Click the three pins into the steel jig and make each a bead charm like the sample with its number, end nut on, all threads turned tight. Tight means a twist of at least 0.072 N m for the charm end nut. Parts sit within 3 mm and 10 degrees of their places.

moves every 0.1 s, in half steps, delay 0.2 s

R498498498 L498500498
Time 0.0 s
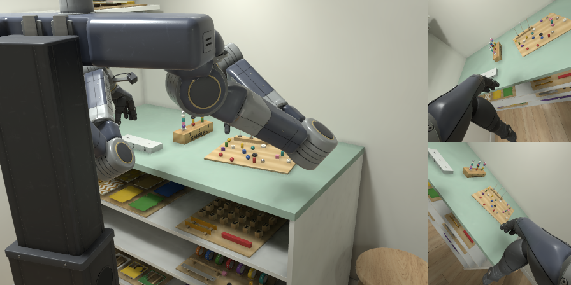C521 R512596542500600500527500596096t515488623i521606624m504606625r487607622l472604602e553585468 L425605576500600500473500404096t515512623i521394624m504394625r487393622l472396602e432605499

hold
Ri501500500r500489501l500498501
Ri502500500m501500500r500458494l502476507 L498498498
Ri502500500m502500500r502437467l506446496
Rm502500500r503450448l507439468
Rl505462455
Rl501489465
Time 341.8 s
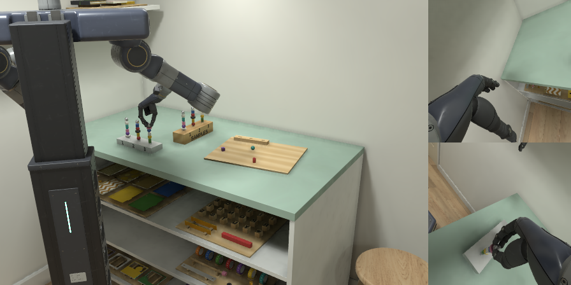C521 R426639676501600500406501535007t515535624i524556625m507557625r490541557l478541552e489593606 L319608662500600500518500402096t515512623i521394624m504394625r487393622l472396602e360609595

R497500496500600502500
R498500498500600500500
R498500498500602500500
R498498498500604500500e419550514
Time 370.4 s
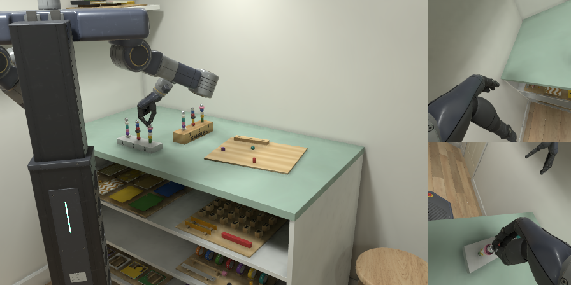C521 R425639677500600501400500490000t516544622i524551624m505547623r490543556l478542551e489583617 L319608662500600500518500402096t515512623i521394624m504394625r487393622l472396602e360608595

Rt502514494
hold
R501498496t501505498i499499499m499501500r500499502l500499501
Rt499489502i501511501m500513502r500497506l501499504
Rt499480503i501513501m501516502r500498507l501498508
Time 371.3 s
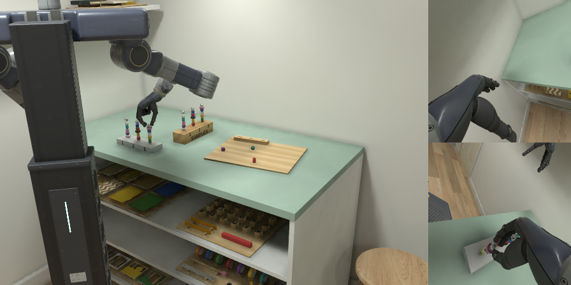C521 R426639677500600500400500492020t515529624i524564625m507564625r490541562l479540557e489583616 L319608662500600500518500402096t515512623i521394624m504394625r487393622l472396602e360608595

Ri500501500r500500502
Rt500502500r500500502l500500501
R498496498
R500482498
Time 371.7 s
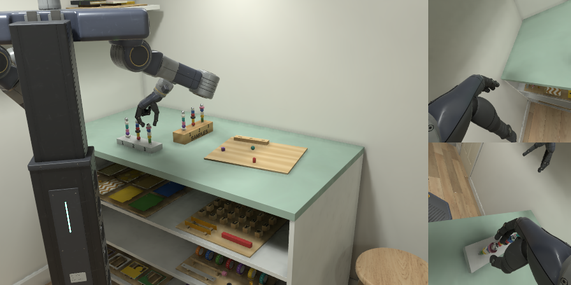C521 R426639677500600500400500492032t515523625i524570625m506570625r490541565l478540559e489583616 L319608662500600500518500402096t515512623i521394624m504394625r487393622l472396602e360608595

R500468500l501499501
R501466508
R502472512
R501484508
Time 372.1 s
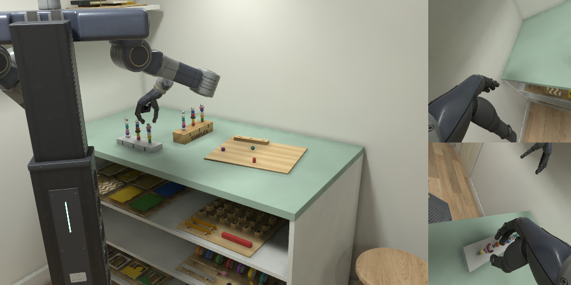C521 R426635678500600501400500492032t515523624i524570625m506570625r490541566l479539560e490582616 L319608662500600500518500402096t515512623i521394624m504394625r487393622l472396602e360608595

hold
hold
R499502494t500501500m500499500
R498512484t500503500
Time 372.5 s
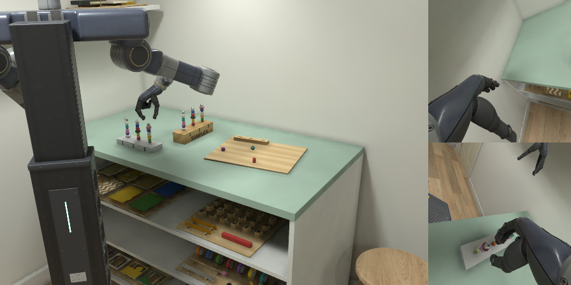C521 R426632680500600501400500492032t515523624i524570625m506570625r490541566l479539560e490580618 L319608662500600500518500402096t515512623i521394624m504394625r487393622l472396602e360608595

R499522478t500507499i499497500m500497499r500500498l500501498e506508487
R499528482t500501500i499500500m500499500r500499500l500500499
R499528490t500504499i500498500m500497500r500500499l500500499
R499518496t500499500i500498500m500499500r500500501l500500501
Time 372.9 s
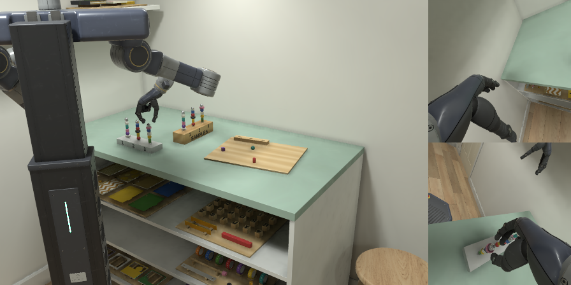C521 R427636677500600501400500492026t515528624i523569625m506568625r490541565l479539559e491582616 L319608662500600500518500402096t515512623i521394624m504394625r487393622l472396602e360609595

R500506498t500503500i500498500
Rt500507499i500497499m500498499r500500498l500500498
Rt500501500i500499500m500499500r499500500l501500500
Rt500503499i500497500m500497500r500500499l500500499
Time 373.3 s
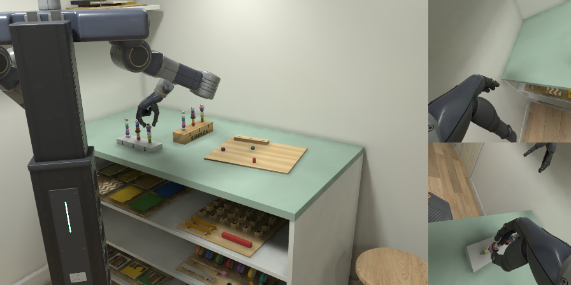C521 R427639676500600500400500492023t515529624i523567625m506567625r490540566l479539559e490584615 L319608662500600500518500402096t515512623i521394624m504394625r487393622l472396602e360609596

Rt500501501m500497501r500500502l500500501
Rt500501501i500496501m500496501r500500501l500500501
Rt500501501i500496500m500496500
Rt500504500i500495500m500499500
Ri500494500m500501500
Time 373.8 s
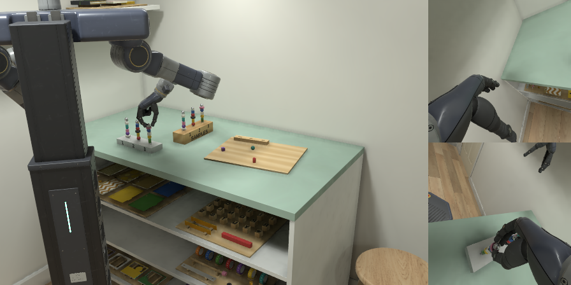C521 R427639676500600501400500492015t515533624i523563625m506563625r490540566l479539559e490584615 L319608662500600500518500402096t515512623i521394624m504394625r487393622l472396602e360609596

Rt500505500
Rt500502499i500499499m500498499
Rt501506498i499498498m500496499r500500499l500500499
Rt501510496i499495497m500494498r500500497l501500497
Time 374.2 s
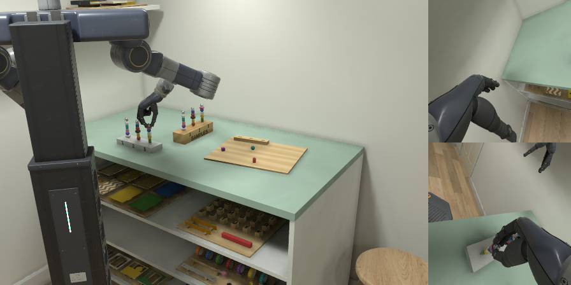C521 R427639676500600501400500492011t515535625i524559626m506562625r490540566l479539560e490584615 L319608662500600500518500402096t515512623i521394624m504394625r487393622l472396602e360609596

Rt501511496
Rt501507498i500497499m500496499r500500497l501501497
Rt501506498r500500497l501500498
Rl500500498
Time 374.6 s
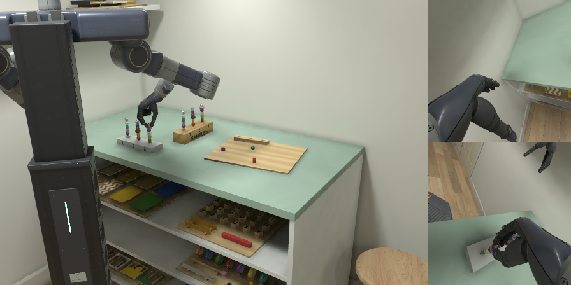C521 R427639676500600501400500492008t515536624i524558625m506561625r490540564l479539557e490584615 L319608662500600500518500402096t515512623i521394624m504394625r487393622l472396602e360609596

Rr500500497l500500498
hold
Rr500501497l500501498
hold
hold
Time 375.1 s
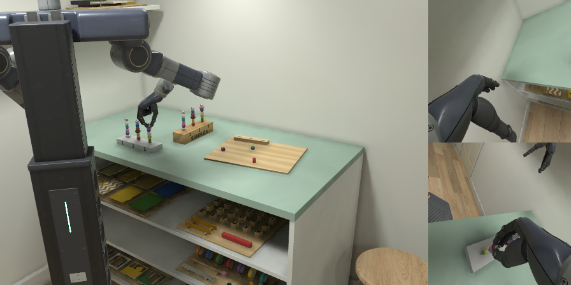C521 R426639676499600501400499492009t515536624i524558625m506561625r490540559l479540553e490584615 L319608662500600500518500402096t515512623i521394624m504394625r487393622l472396602e360609596

R499498496t501510497i499496499m500495498r500501499l500501499
R501498496m500494498r500501499
R501502496t502511497l500501499
R500504498i499495499r500501499
R500506498t502511496m499494497
Rt501513495i499495498m499493497r499501499
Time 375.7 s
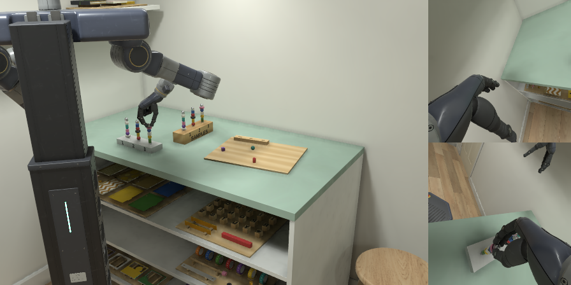C521 R427639676499600501400499492008t515536624i524558625m507561625r490542557l478541552e490584615 L319608662500600500518500402096t515512623i521394624m504394625r487393622l472396602e360609596

R500504498t502515495i498494498m499492497
R500498498t502515495
hold
Rt502512496i499495498m500492497
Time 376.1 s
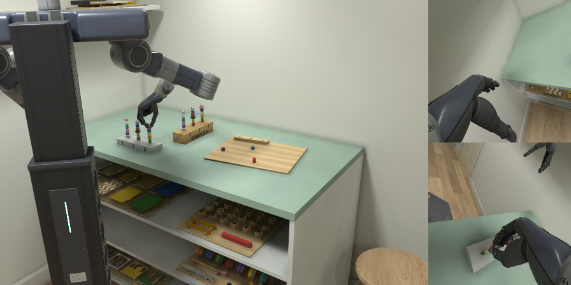C521 R427640676499600501400499492007t515537624i524557625m506561625r490542556l478542551e490584615 L319608662500600500518500402096t515512623i521394624m504394625r487393622l472396602e360609595

Rt501509497i500496498m500494498l500500499
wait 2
Rt501504499i499498500m500497499
Rt501500500i499501500m500501500l500500501
Rt500498500i500502500m500502500
Rt500497500i500503500m500503500
Rm500503500
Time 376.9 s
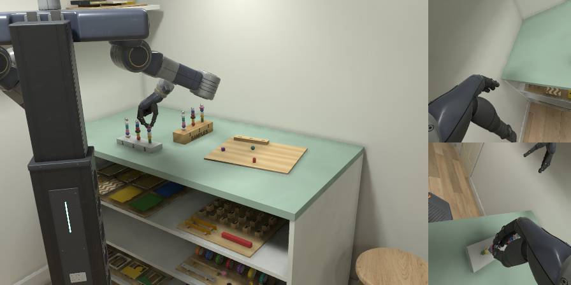C521 R427639676499600501400499492008t515536624i523558625m506561625r489543556l478542551e490584615 L319608662500600500518500402096t515512623i521394624m504394625r487393622l472396602e360609596

Rt500499500i500501500m500501500
R498498498500484498500t500496500i500503500r500499502l501500501
R496496501500456498500t500496500i500504500r500499504l502497503
R496496501500430498500m501500500l501499503e460472571
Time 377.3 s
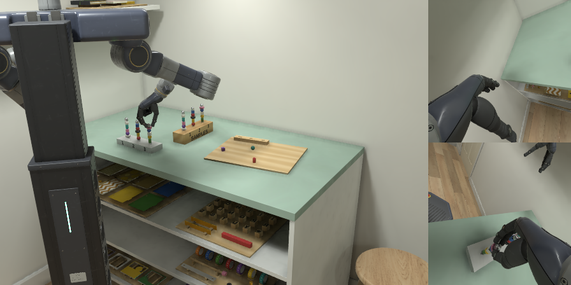C521 R427640676500600501400500492014t515534624i524561625m506564625r489543556l477542551e490584615 L319608662500600500518500402096t515512623i521394624m504394625r487393622l472396602e360609596

R494498501500412498500t500500501i500501500r501499506l501498505
R494498501498412500500t500504500i500496500m501496500r501499507l500499506
R496498501498424500500t500505500r500499505e442472561
R498498498500450500500t500506500i500496500m500496500
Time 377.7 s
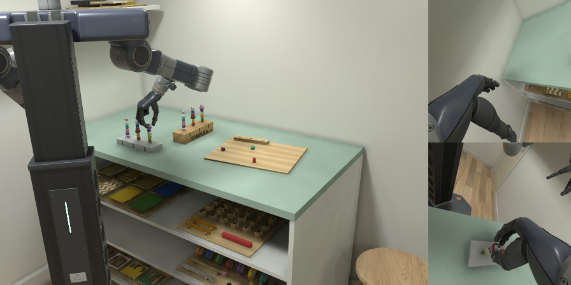C521 R427639676501600501416501446019t515530624i524564625m506564625r490541561l478540555e482579628 L319608662500600500518500402096t515512623i521394624m504394625r487393622l472396602e360609595

R497498496500478500500i500496500m500495500
Ri500501500
Rt500499499i500501500m500495500
Rt500507498i499497499m499498499
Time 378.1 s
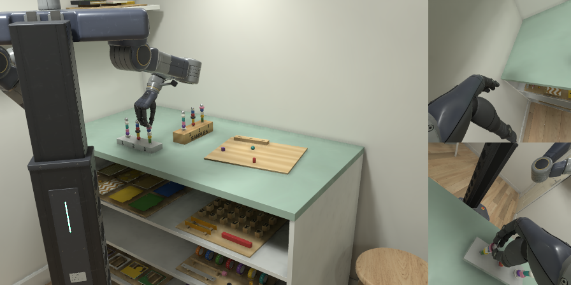C521 R426639677500600500444500417010t515535625i524560625m507559625r490540566l478539560e474575636 L319608662500600500518500402096t515512623i521394624m504394625r487393622l472396602e360609595

Rt501516495i499492498m499495497r500500497l501501498
Rm499496497
Rt501512496i499494498m500497498r500500497l501501497
Rt501513495i498491497m500496498r500500497
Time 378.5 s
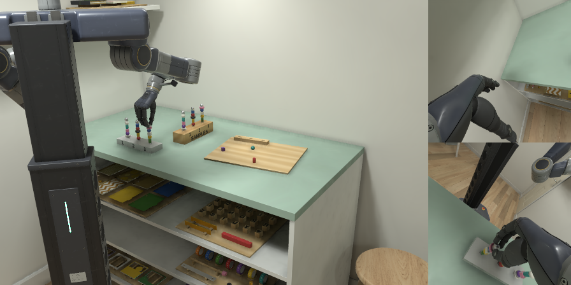C521 R426639677500600500444500417007t515536624i524560625m506557625r490540565l478539559e474575636 L319608662500600500518500402096t515512623i521394624m504394625r487393622l472396602e360609595

R499498496502510500500t502515495i498490497m500495498l501500498
R500498498502526500500r500500497l500500498
R500498498500534500500t502516494l500500498
R500498498500536500500i498490496m500494497r500501497l500500498
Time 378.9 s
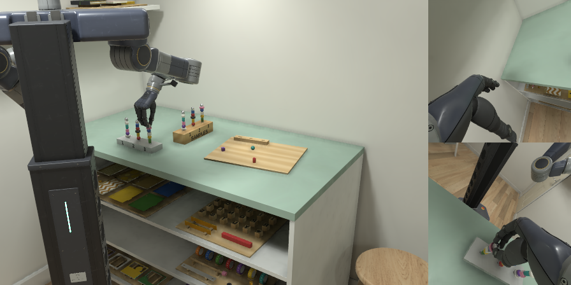C521 R426639677500600500441500419006t515538624i524560625m506556624r490540561l479540556e475576636 L319608662500600500518500402096t515512623i521394624m504394625r487393622l472396602e360609595

R500498498502536500500i498489496r500501497l500501498e525506476
R500498498502536500500t504516494l500501498
R500498498500536500500t504517493r500501498l500501498
R500498498500536500500t505518493m499493497l500501498
